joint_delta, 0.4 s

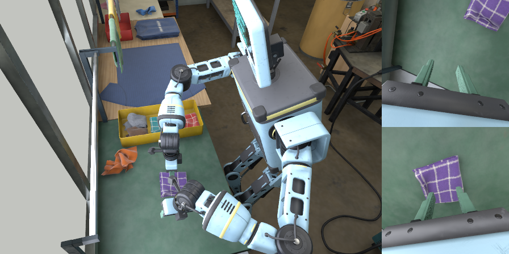R joints 112 -4 -107 75 94 -70 85, 474 93 78, 1 6 -100, -12 -99 -6, 46. L joints 94 68 -73 113 78 -73 -40, 509 322 164, 33 -17 -93, -94 -12 -31, 49. Torso joints 445. Base. Camera 522 714 1086, -14 -65 -75, -98 19 2

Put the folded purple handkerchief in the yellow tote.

R507524486527503506504500 L499500500500500501500500 B500500500
